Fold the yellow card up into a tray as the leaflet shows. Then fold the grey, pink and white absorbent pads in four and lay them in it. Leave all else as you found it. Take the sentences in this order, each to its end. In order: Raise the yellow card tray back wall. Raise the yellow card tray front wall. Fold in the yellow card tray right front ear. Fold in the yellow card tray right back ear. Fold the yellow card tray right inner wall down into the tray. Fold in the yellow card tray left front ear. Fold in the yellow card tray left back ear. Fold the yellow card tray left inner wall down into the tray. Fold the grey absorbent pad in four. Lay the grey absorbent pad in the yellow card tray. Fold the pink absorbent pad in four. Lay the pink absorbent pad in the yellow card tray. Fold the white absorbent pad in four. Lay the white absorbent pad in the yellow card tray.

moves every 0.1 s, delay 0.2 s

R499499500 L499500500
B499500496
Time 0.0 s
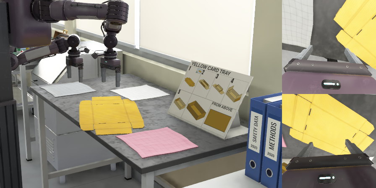C516 R464645782500600500437500577110e476549715 L410655842500600500563500423110e329622811

B498501485
B496502471
B493503458
B491504447
B490505438
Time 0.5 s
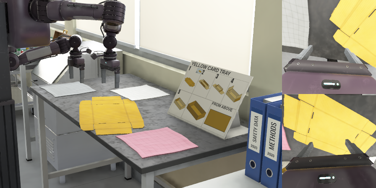C516 R463645775500600500442500581110e472549709 L414655838500600500558500419110e330622812

L498499500 B489506432
B488506429
B489506429
B489506433
B490505438
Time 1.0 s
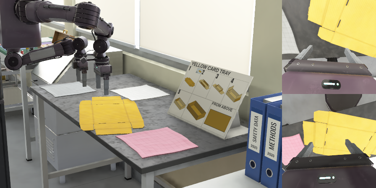C516 R455645746500600500464500593110e448549681 L423655820500600500536500407110e335622815

B492504447
B493504457
B495503470
B498501484
hold
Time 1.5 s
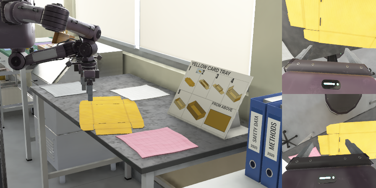C516 R443645724500600500484500599110e421549662 L427655804500600500516500401110e341622818

hold
hold
hold
hold
R497501503499497499500 L504502500
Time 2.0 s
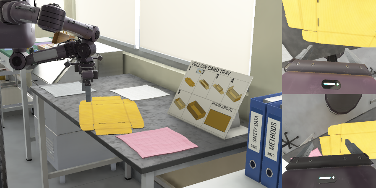C516 R442645723500600500486500599110e418549660 L427655802500600500514500401110e342622818

R496503505499493498500 L512505500
R496504506498491498500 L516507500
R496504506498491497500 L516507500
R494505507498490497500 L516508499
R493505508497489497500 L516509499
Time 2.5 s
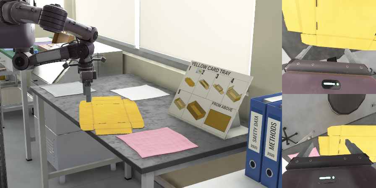C516 R441646725503600498475503597110e419550661 L433657802500600500514500401110e346623818

R493505508497488496500 L518509499
R494506508497487496500 L519509500
R493507509497486496500 L518510499
R493507510497486496500 L517511499
R493506509497486496500 L516511499
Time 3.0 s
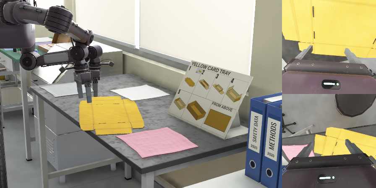C516 R438650729510599494454510588110e423551666 L443663801500600500514500401110e355623818

R492506510497485495500e510502512 L515510500
R492507511497484495500e510503515 L514510500
R492507510497485496500e509503515 L513510500
R492507510497485496500e508505514 L511510500
R493508511496484495500 L508510500
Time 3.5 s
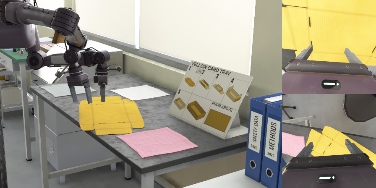C516 R435654734521598493432519570110e428554673 L452669801499600500514500401110e364622819

R492508511496484495500 L506509500
R492507511497484495500 L505509501
R492507511497485495500 L505510501
R492507510497485496500 L505510500
R492507510497485496500 L504510500
